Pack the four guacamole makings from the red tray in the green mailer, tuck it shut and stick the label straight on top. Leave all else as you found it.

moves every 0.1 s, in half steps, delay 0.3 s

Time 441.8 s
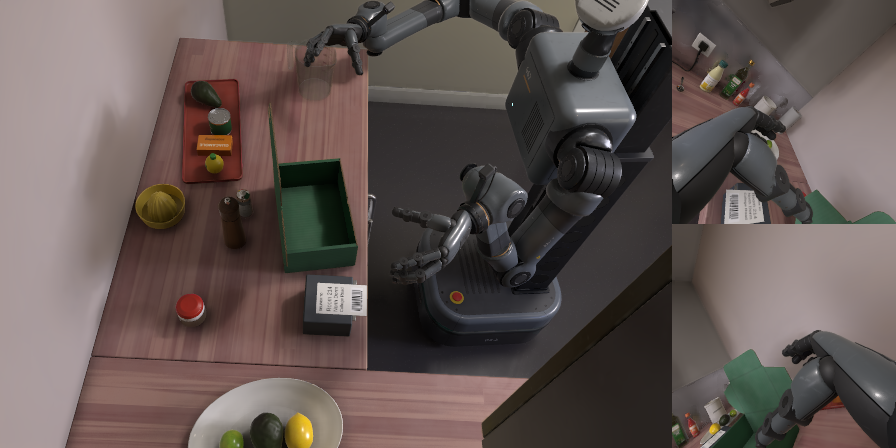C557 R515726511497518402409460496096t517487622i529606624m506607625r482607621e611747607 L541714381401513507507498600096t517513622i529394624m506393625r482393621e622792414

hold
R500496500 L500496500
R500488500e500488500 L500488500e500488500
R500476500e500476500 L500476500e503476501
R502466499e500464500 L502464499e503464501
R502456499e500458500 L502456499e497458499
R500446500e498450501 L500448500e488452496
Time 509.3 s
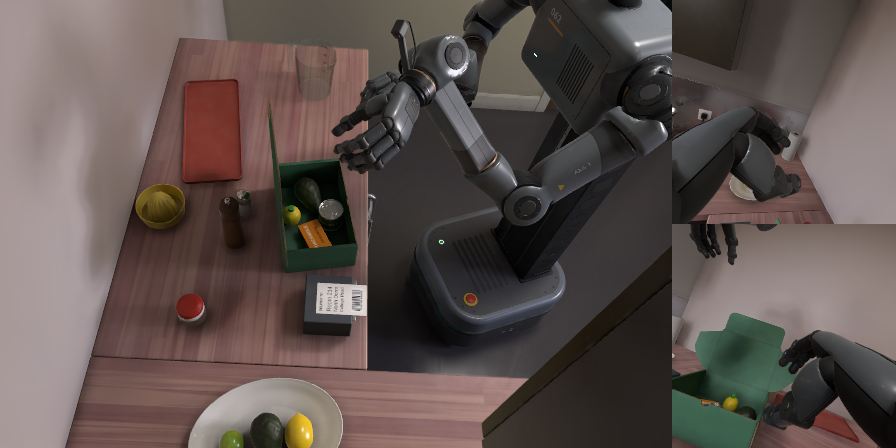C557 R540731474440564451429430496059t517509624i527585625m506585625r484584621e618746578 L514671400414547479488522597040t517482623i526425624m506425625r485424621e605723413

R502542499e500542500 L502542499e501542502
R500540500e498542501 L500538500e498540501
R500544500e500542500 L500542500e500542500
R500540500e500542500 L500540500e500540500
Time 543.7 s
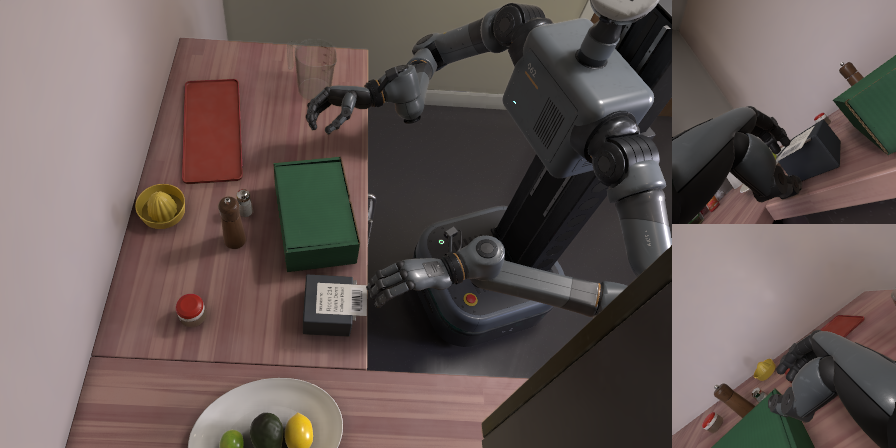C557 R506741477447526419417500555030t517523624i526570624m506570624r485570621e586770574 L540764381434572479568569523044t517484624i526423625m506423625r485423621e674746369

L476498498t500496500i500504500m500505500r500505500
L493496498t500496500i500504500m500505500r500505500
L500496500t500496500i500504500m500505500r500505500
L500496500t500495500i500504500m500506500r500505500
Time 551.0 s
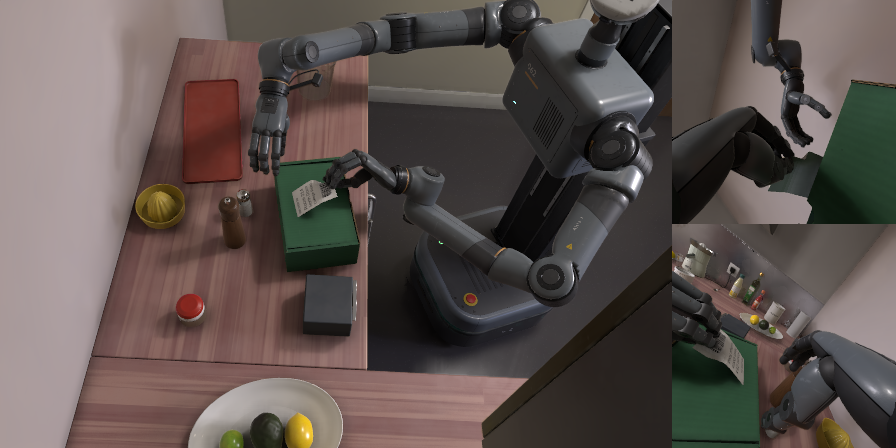C557 R482742450500593462481463409070t517503624i527589624m506590624r484590621e553729542 L512748439411524461541582459000t517459622i524447624m506449623r487452621e625751381

R516502450 L503506497e502490493
R517504452 L501506497500504500500e502492495
R516504454 L499506498e503496497
R516502454 L501506497500504500500
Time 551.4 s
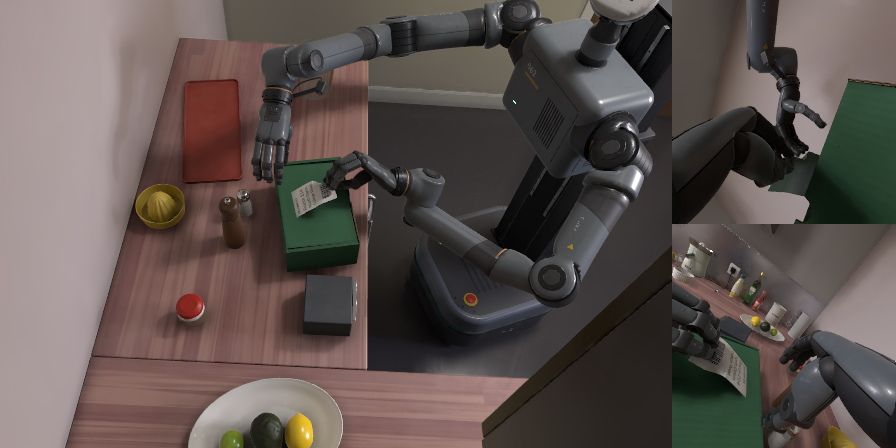C557 R484743443500593463482463409070t517503624i527589624m506590624r484590621e553729538 L513749438411524462540582459000t517459622i524447624m506449623r487452621e626750381

R517502452 L501504497
R517502452 L501506497500504500500
R516502454 L502506499
R509502471
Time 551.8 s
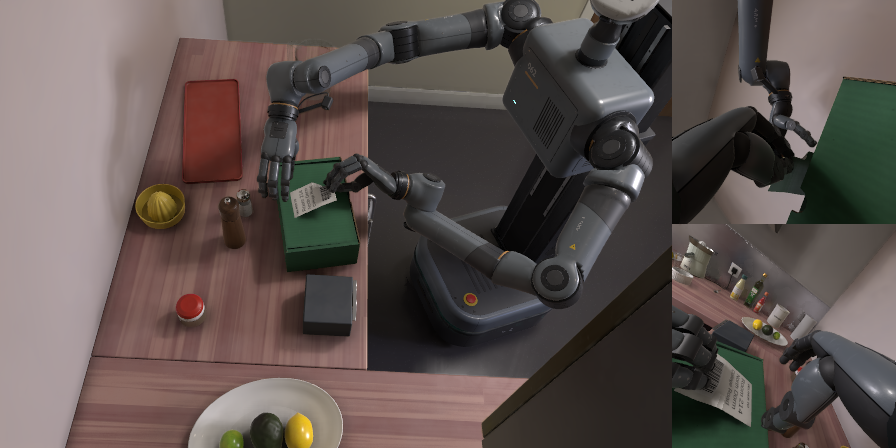C557 R488743432500593463482463409070t517503624i527589624m506590624r484590621e553728532 L513750438410524464539582457000t517459622i524447624m506449623r487452621e626749379

hold
hold
hold
hold
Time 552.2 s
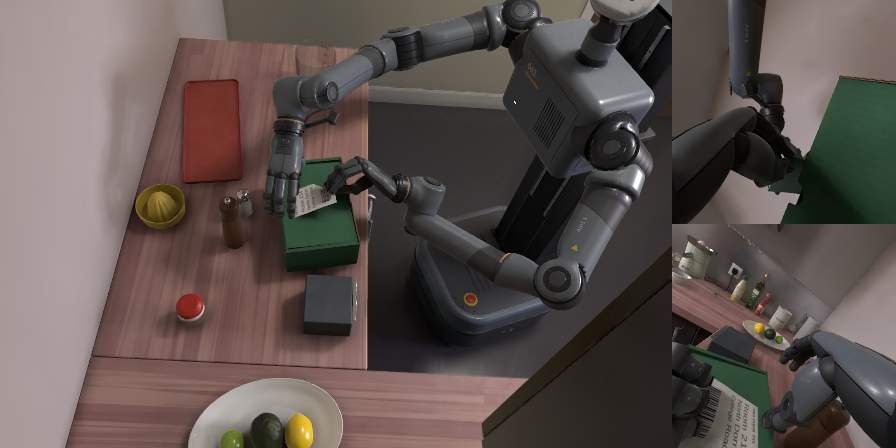C557 R491744423500593463482463409070t517503624i527589624m506590624r484590621e554728526 L513751438409524466538582457000t517459622i524447624m506449623r487452621e627749379

hold
R503498501
R503498501 L503498501
hold
hold
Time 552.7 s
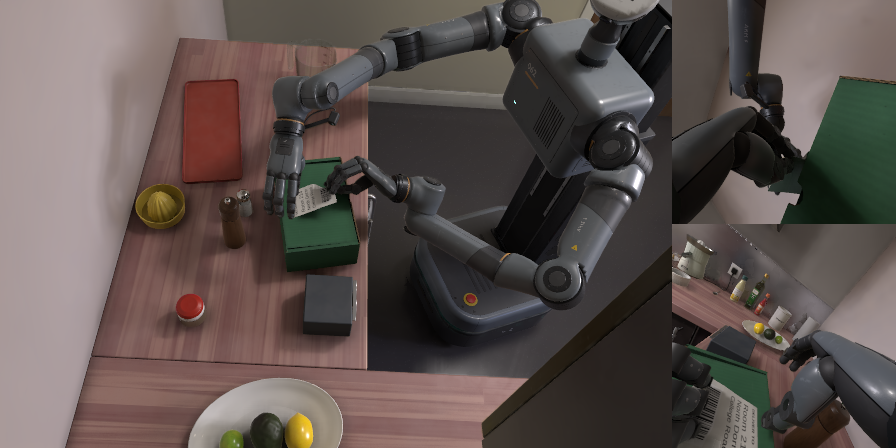C557 R491744423500593463482463409070t517503624i527589624m506590624r484590621e554728526 L513751438409524466538582457000t517459622i524447624m506449623r487452621e627749379

hold
R504508501500498500500
R513524500
R517534500
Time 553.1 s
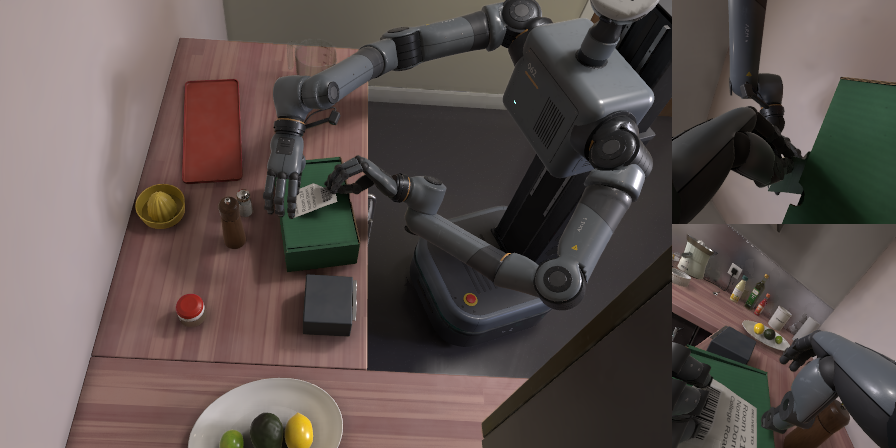C557 R491744423500593463482463409070t517503624i527589624m506590624r484590621e554728526 L513751438409524466538582457000t517459622i524447624m506449623r487452621e627749379

R513534502
R509530501 L500500500
R504528499
R500526500
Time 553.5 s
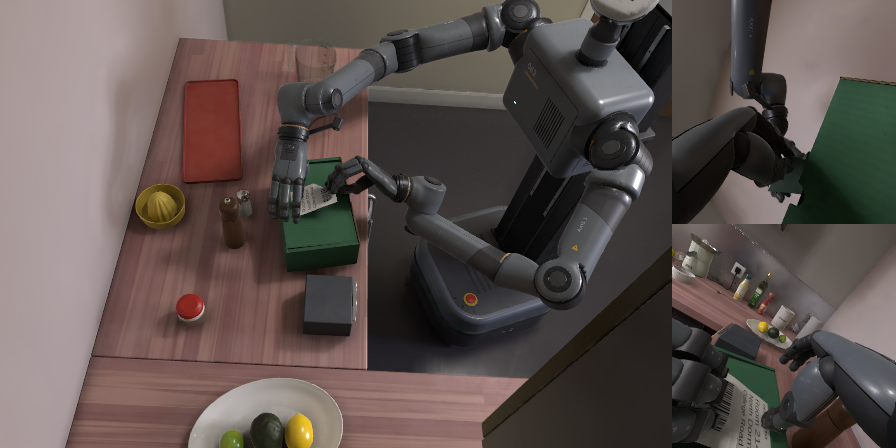C557 R494749423500593463483463409070t517503624i527589624m506590624r484590621e555731528 L513751438409524466538582457000t517459622i524447624m506449623r487452621e627749379

R500524500
hold
hold
Lt501494498i500503499
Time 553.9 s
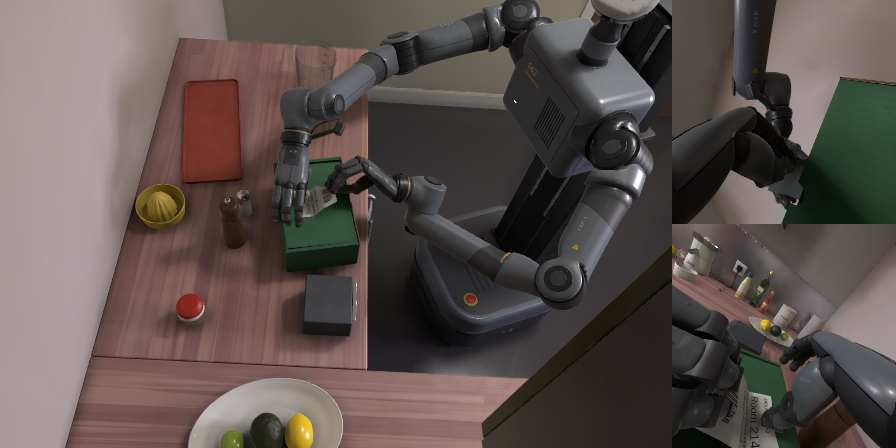C557 R494752424499593463483463409068t517505624i527589624m506590624r484590621e555734529 L513751438409524466538582457000t517459622i524448624m506449623r487452621e627749379

Rt500497499 Lt500498500i500501500m500501500
Lt500501500i500499500m500499500
Lt500501500i500499500m500498500r500498500
Rt499496500 Lt500502500i500498500m500498500r500497500
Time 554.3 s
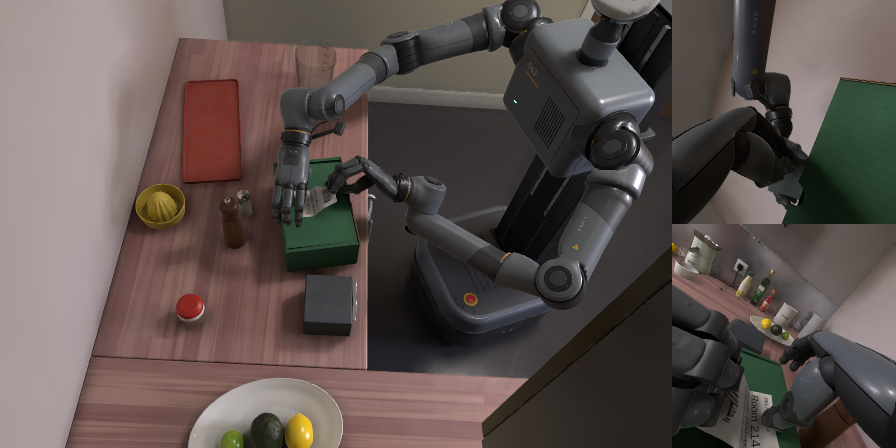C557 R494752424499593464483464408067t517505624i527589624m506590624r484590621e555734529 L513751438409524466538582457000t517459622i524448624m506449623r487452621e627749379

Lt500502500i500497500m500497500r500497500
Rt499496501 Lt500507500i501493500m500492500r499493500
Rt500495501 Lt499509501i501493501m500492501r499489500
Lt499510501i501494501m500494501r499489500
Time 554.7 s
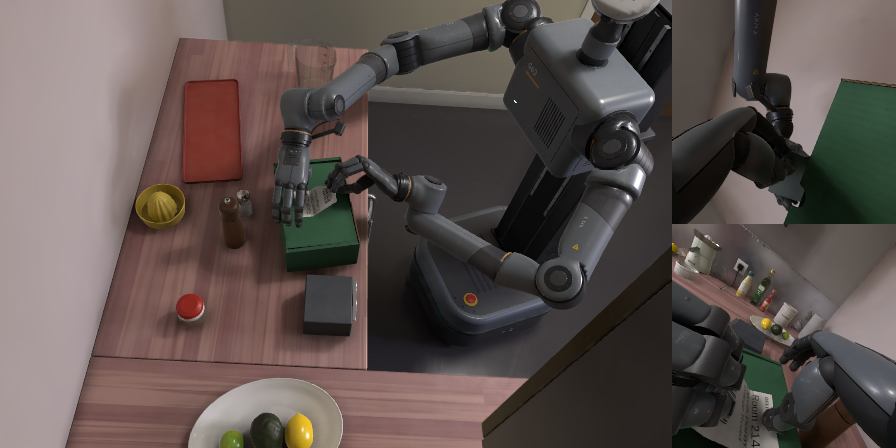C557 R494752424499593464483464408068t517505623i527589624m506590624r484590621e555734529 L514751438409524466538582457000t517461623i524446624m506447623r487450621e627749379

L497504497500500500500t498510501m500497501
Rt500494499 Lt498509501
Lm500499500
Rt499493499 Lm500499500
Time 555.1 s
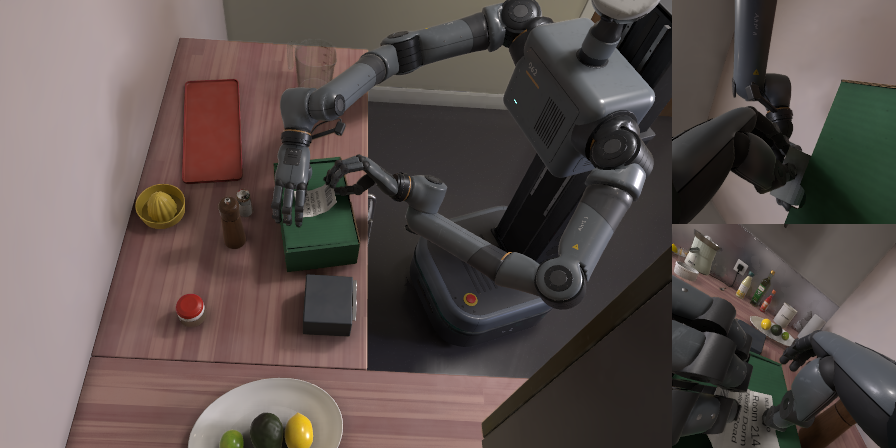C557 R495752424499593463483464408067t517505624i527589624m506590624r484590621e555734529 L514750438409524466538582457014t518469623i525438625m506439624r486438620e627749379

R497520499
Lt498501500
Rt499492499
Lt498500500
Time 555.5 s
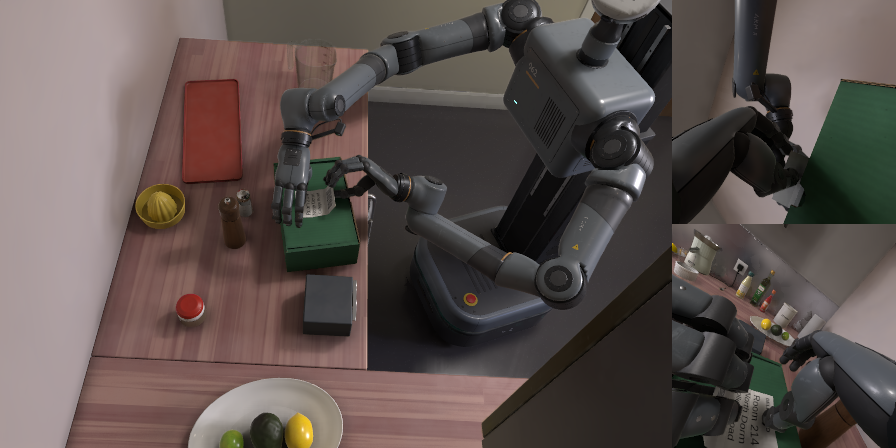C557 R495752424499593463483464408068t517505624i527589624m506590624r484590621e555734529 L514751438409524466537582457020t517474624i525437625m506437624r486437621e627749379

hold
Lt499499501
Rt499492500
hold
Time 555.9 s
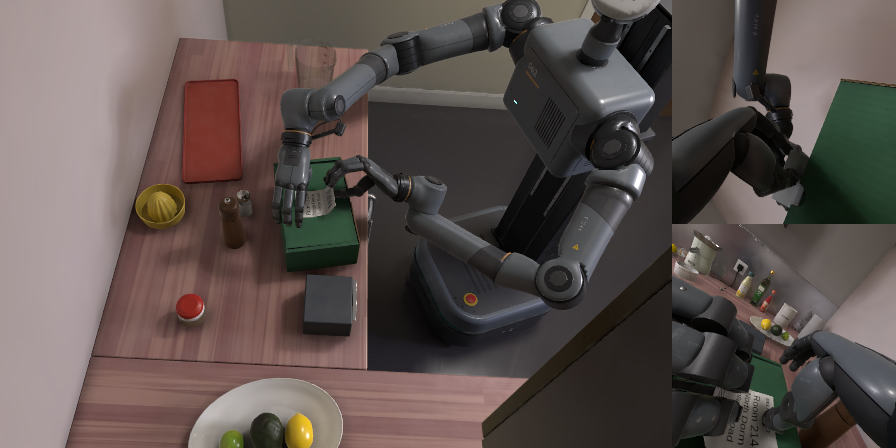C557 R495752423499593463483464408068t517505623i527589624m506590624r484590621e555734529 L514751438409524466537582457019t516473623i525437625m506437624r486437621e627749379

L495504498t499500500
Rt499491499 L493506498t499500500
L493504498
hold
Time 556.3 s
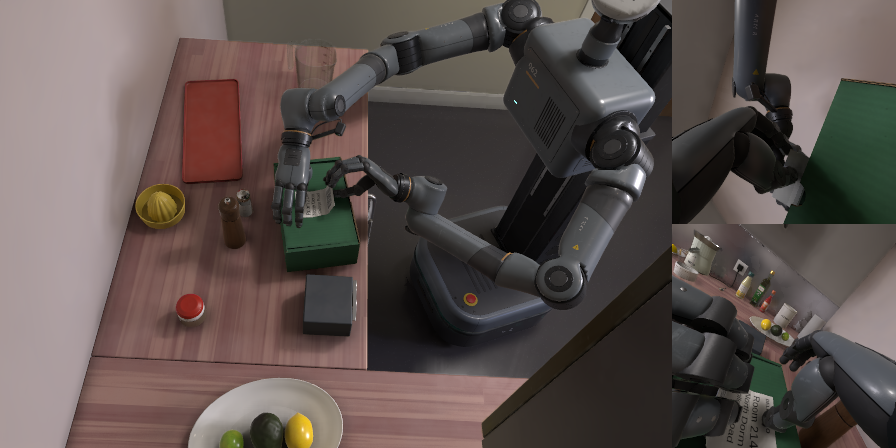C557 R495752423499593463483464408068t517505624i527589624m506590624r484590621e555734528 L514751438409524466537582457018t516472624i525437625m506437624r486437621e627749379

hold
Rt500491498 L498502501t500500499
L501502502
L501504504
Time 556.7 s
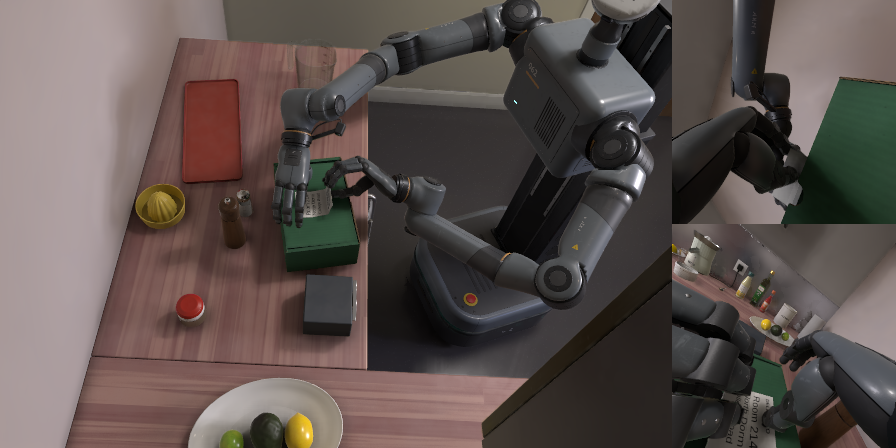C557 R495752423499593463483464408068t517504624i527589624m506590624r484590621e555734528 L513751438409524466537582457017t516471624i525437625m506437624r486437621e627749379

Rt500491499 L501502504
L501502504t501499500
L501502504t502498500
Rt500492499 L504502505
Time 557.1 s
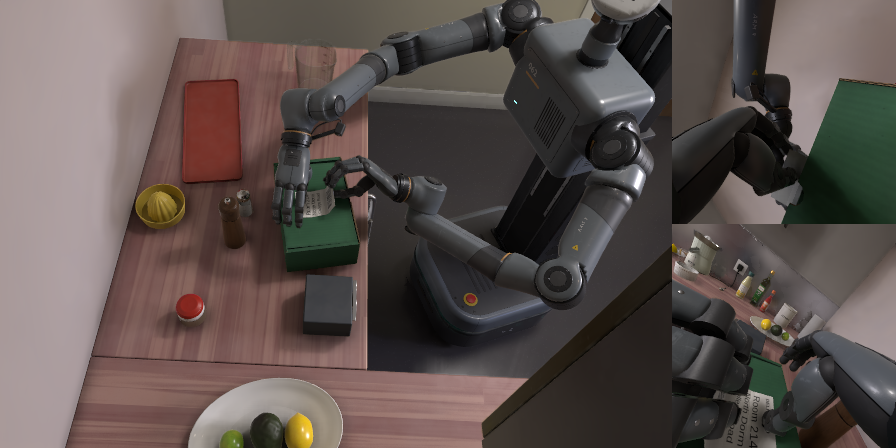C557 R495752423499593463483464408069t517503623i527589624m506590624r484590621e555734528 L514751438409524466538582457018t515472623i525437625m506437624r486437621e627749379

Rt500493499 L508502504t501498500
Rt500494499 L514502504t500499500
Rt500495499 L520500503502500499500
Rt500495500 L529500503505500496500
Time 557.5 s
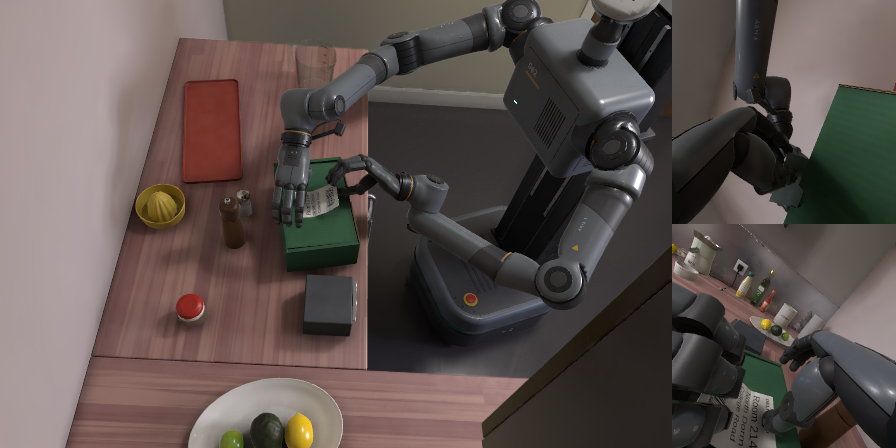C557 R495752423499593463483464408069t517503623i527589624m506590624r484590621e555734528 L515751439409524466537582457017t517471623i525437625m506437624r486437621e628750379

Rt500496500 L536502500510500492500
Rt500496500 L538502495518500485500e526496484
Rt500497500 L539504490526498478500e530494483
L541504490528498477500e533496484
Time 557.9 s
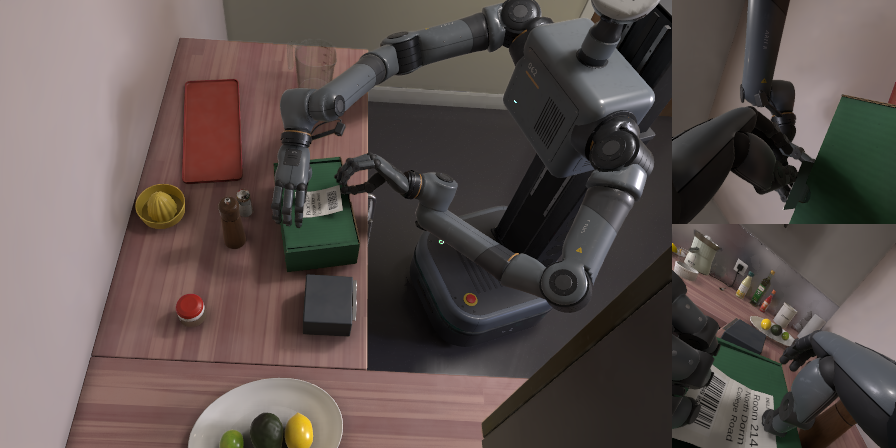C557 R495752424499593463483464408068t517504622i527589624m506590624r484590621e555734529 L521751440409527467539582459016t517470623i525437625m506437624r486437621e630750378

Rt499498500 L541506490528498477500e533494484
L531512491527498475500
L519520493527500475500
L506526494528498477500
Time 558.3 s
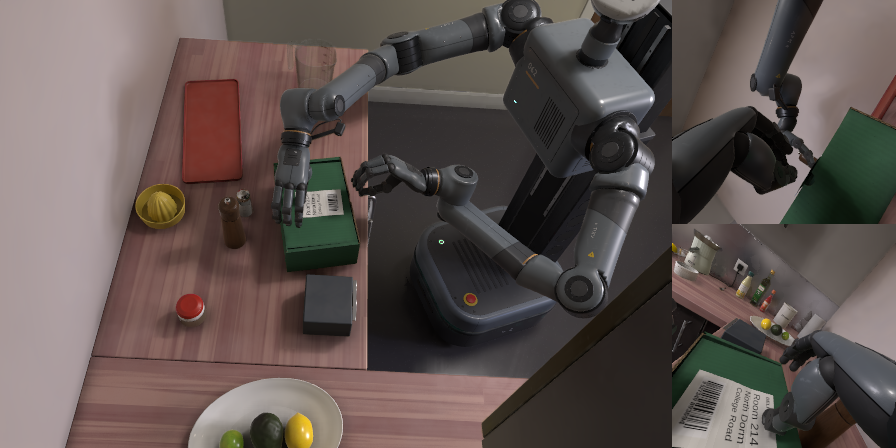C557 R495753424499593463483464408068t518505622i527589624m506590624r484590621e555734529 L531752439415545473552582475016t517470623i525437625m506437624r486437621e637749374

Rt500498500 L497532492528498477500
L492534494530498477500
Rt500499500 L490534495528498477500
Rt500499501 L486532496518500485500e496500501
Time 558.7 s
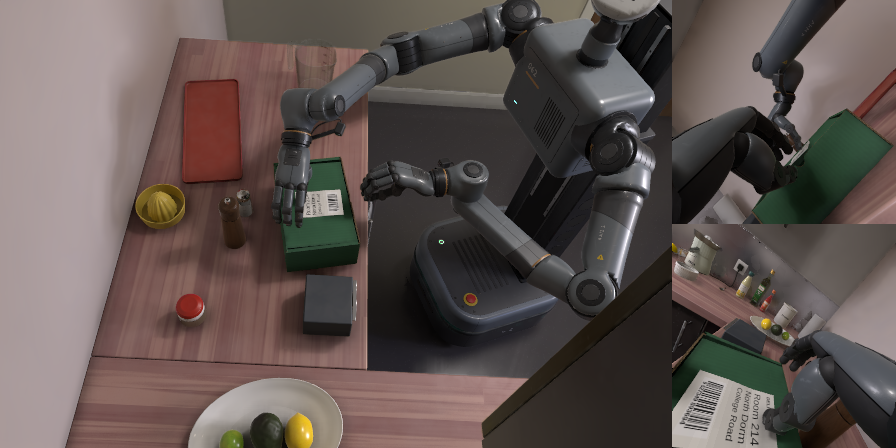C557 R495753424499593463483464408068t517505622i527589624m506590624r484590621e555734529 L535757438425564484566575492016t517470623i525437625m506437624r486437621e642749372

Rt500500501 L483526495508500493500
L488516496
hold
hold
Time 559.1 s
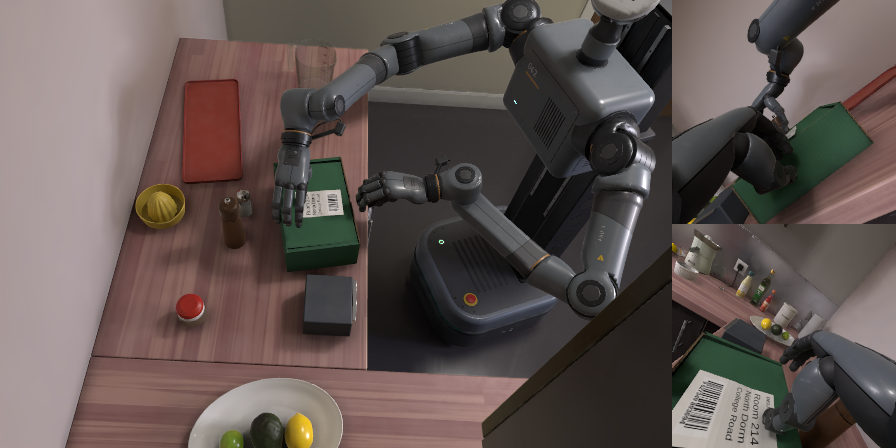C557 R495753424499593463483464408067t517506622i527589624m506590624r484590621e555734529 L534764438434575496575566505016t517470623i525437625m506437624r486437621e642750373

Rt499499501
R499518498t499498501
R512516498
R525516499 L497502499
R535516502t502496500
R537514504499500498500t503494500
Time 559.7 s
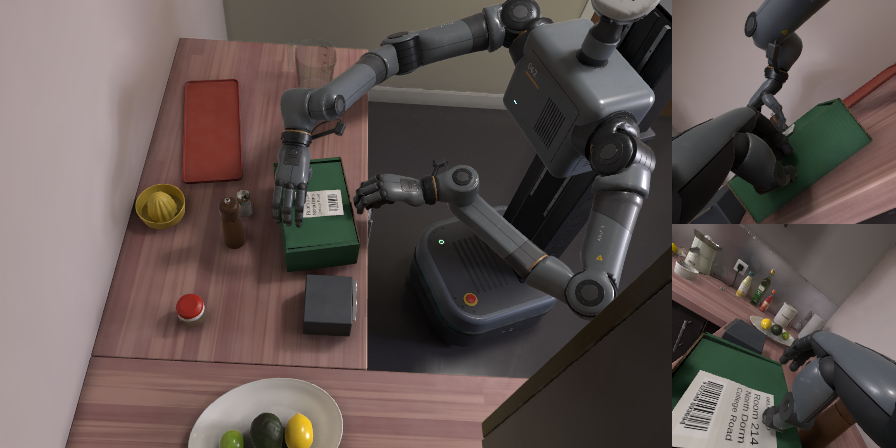C557 R495752424499593463483464408066t517506623i527589624m506590624r484590621e555734529 L533765438435576496575566505016t517470623i525437625m506437624r486437621e642750373

R537512504t503492500
R537512502t504491500
R536512504t504491500
R536512504
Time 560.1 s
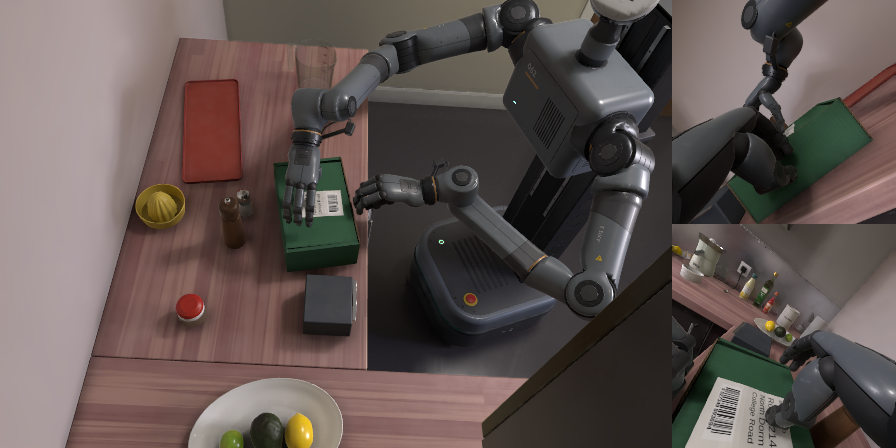C557 R501753425499593463483464408064t515509624i527589624m506590624r484590621e555737534 L533765438435576496575565505016t517470623i525437625m506437624r486437621e642750373

R536512504t503492499
R536512504
R536512504t502493499
R536510504
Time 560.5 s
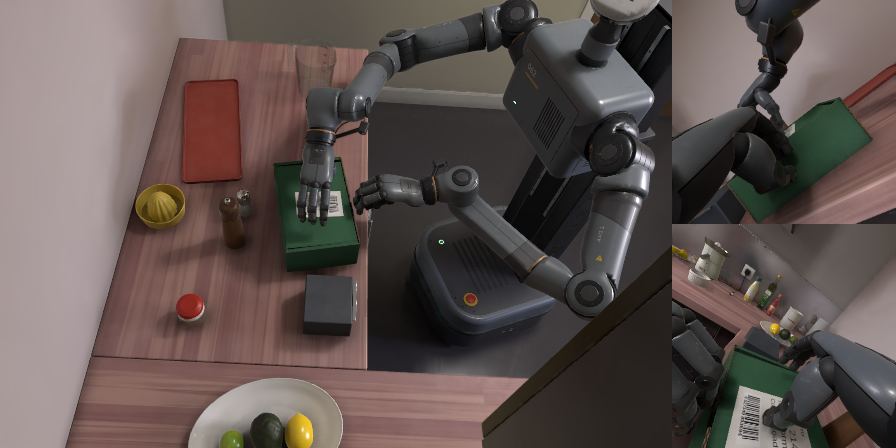C557 R508753425499593463483464408067t517505624i527589624m506590624r484590621e556740539 L533765438435576496575565505016t517470623i525437625m506437624r486437621e642750373

R522510503t502494500
Rt502495500
R502510499t502496500
hold
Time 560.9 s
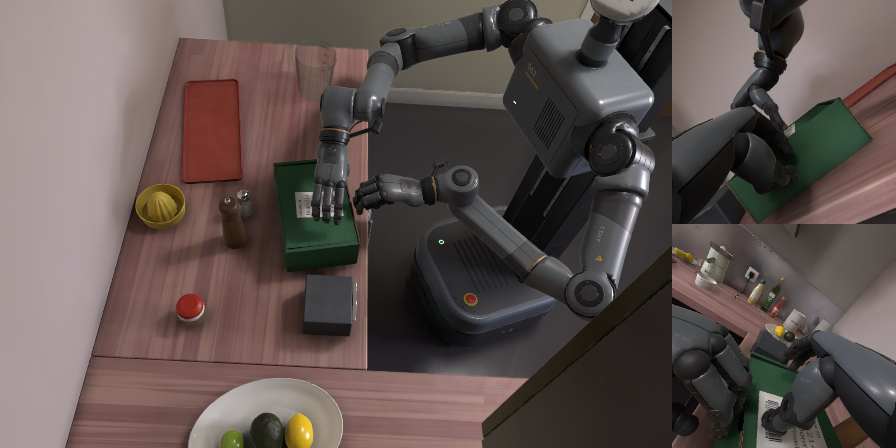C557 R516753426499593463483464408070t517503623i527589624m506590624r484590621e557743544 L533765438435576496575565505016t517470623i525437625m506437624r486437621e642750373

R500506500t502497500 L502498499t500503500i500496500m500497500r500497500
R501486502 L517488494t500509500i501491500m500491500r499491500
R503464508t502498500 L531476485t500514500i501486500m500486500r499489500
R509452531498508501500t499501500 L533466467t500517500i502484500m500485500r499488501
R516458558500516500500t498503500 L526462448t500514500i501487500m500487500r499487500
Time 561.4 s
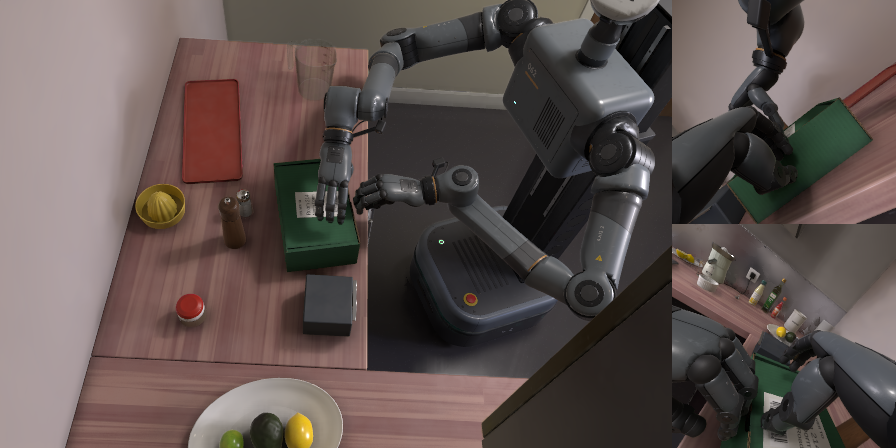C557 R517753427500593463483464408071t517502623i527589624m506590624r484590621e557743544 L533765438435576496575565505017t517470623i525437625m506436624r486436621e642750373

R521466577500522500500t498503500 L517462434t500508500m500492500r499490500e557434469
R524468585500524500500 L512462426e560422472
R525470587500522500500 L510464420
R525470587502522499500 L512462421
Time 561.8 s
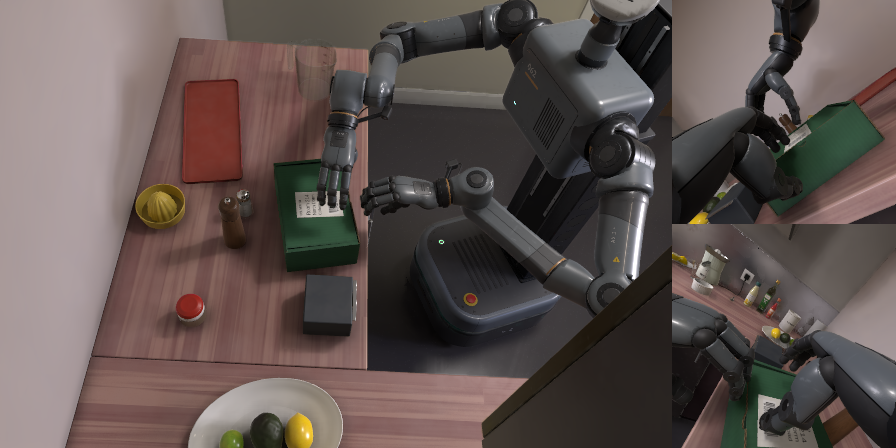C557 R518745433498593463477464410072t518501623i527589624m506590624r484590621e557741550 L539759431435576496575565505053t517488623i527419625m506419625r485421621e651743368

R525470587501524497500 L512462421
R523474581501522497500 L510464426
R514484550502514499500 L505478456
L501494485
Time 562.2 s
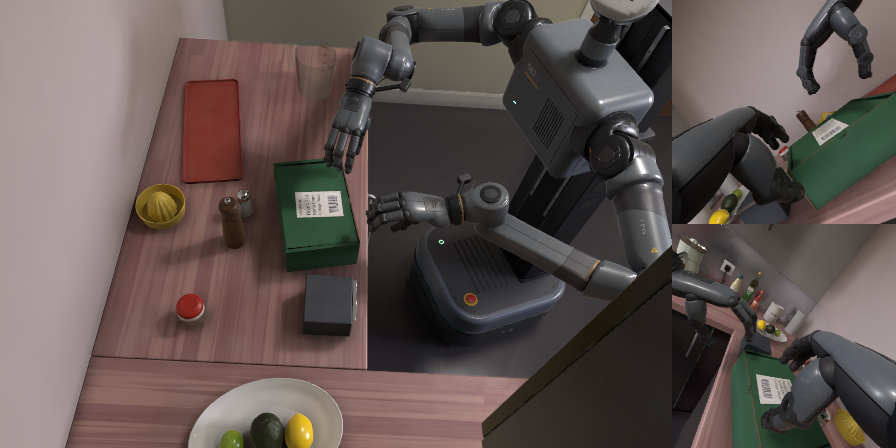C557 R523738452491593464462463415070t517503623i527589624m506590624r484590621e562741568 L542750414435576496576565505059t517491623i527416625m506415624r484415621e664726364

R498500501
hold
hold
hold
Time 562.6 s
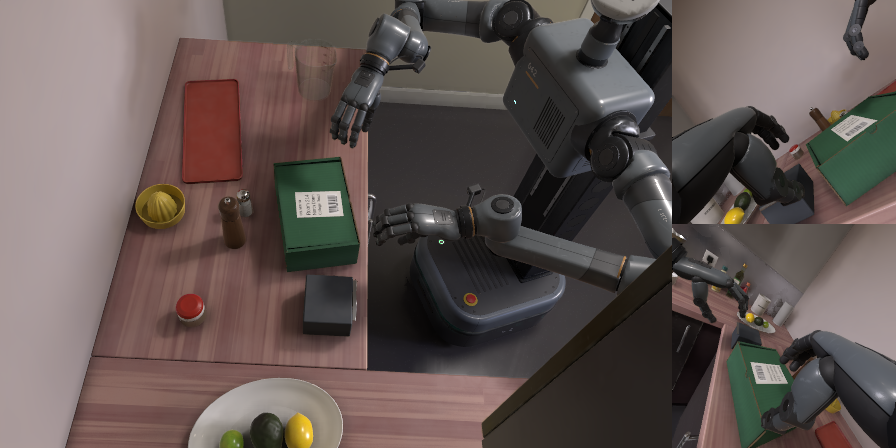C557 R526734464487593465452463420070t517503623i527589624m506590624r484590621e567740578 L543745404435576496576565504059t517491623i527416625m506415624r484415621e671716364

L503498501
R498500501 L503498501
L503498501
L503498501
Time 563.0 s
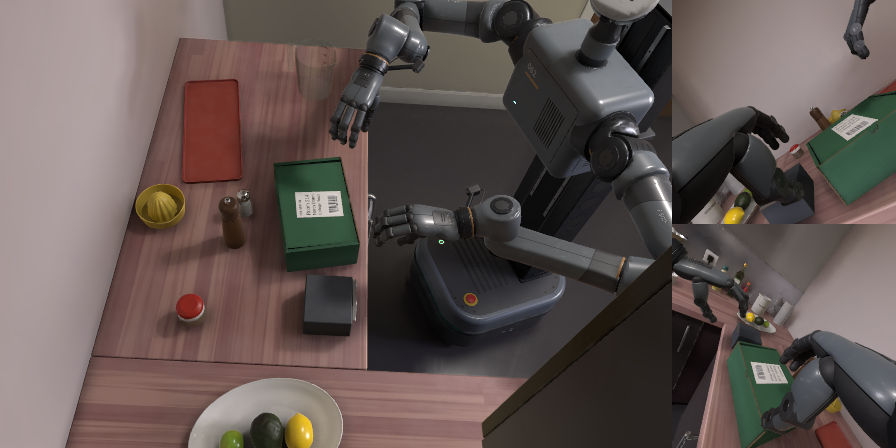C557 R526734464487593465452464420070t517503623i527589624m506590624r484590621e567740578 L543745404435576496576565505059t517491623i527416625m506415624r484415621e671716364

hold
hold
hold
hold
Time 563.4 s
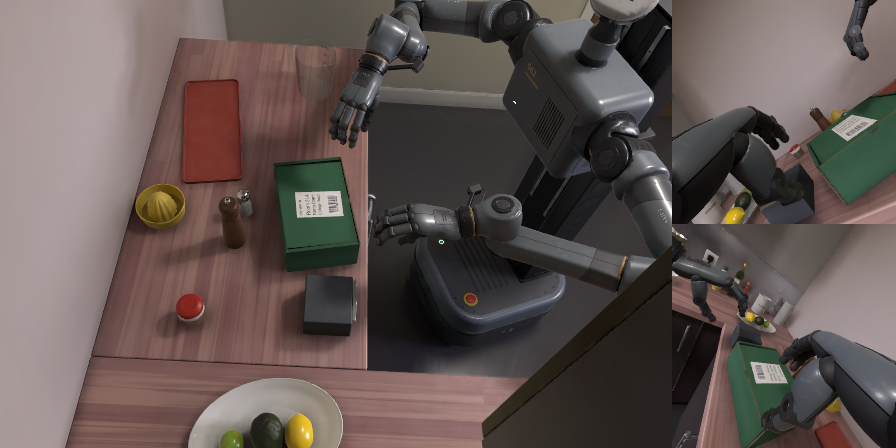C557 R526734464487593465452464420070t517503623i527589624m506590624r484590621e567740578 L544745404435576496576565505059t517491623i527416625m506415624r484415621e672716364

hold
hold
hold
hold
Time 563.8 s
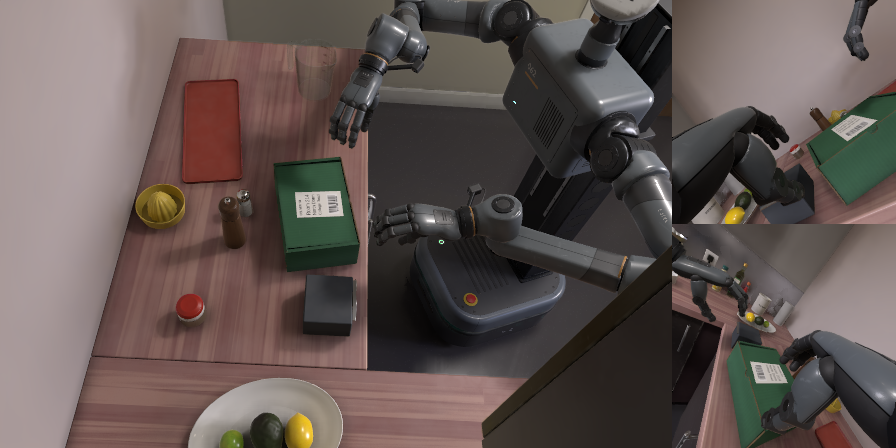C557 R526734464487593465452464420070t517503623i527589624m506590624r484590621e567740578 L544745404435576496576565505059t517491623i527416625m506415624r484415621e672716364

hold
hold
hold
hold
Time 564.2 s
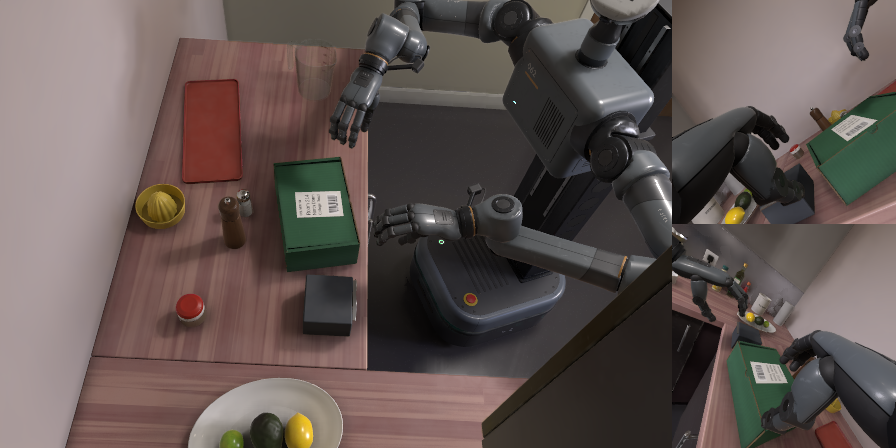C557 R526734464487593465452464420070t517503623i527589624m506590624r484590621e567740578 L544745404435576496576565505059t517491623i527416625m506415624r484415621e672716364

done
